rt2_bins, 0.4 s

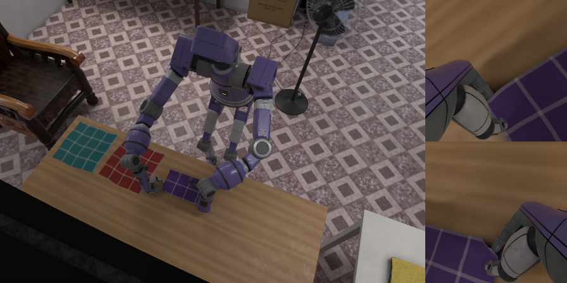R 587 -104 825, -50 56 -66, 83 9 -55, 7, tips 15 31 124, 15 62 125, 7 44 74, -10 40 66. L 564 134 825, -54 -3 -84, -84 -6 54, 7, tips 15 -31 124, 16 -62 125, 7 -44 74, -10 -40 66. Base. Camera 995 343 2184, -48 -20 -86, -41 91 1

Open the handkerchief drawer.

0 131 121 129 130 121 130 238 128 128 128 128 128 128 128 128 128 128 128 128 134 135 128 124 121 130 237 128 128 128 128 128 128 128 128 128 128 128 128 128 128 128
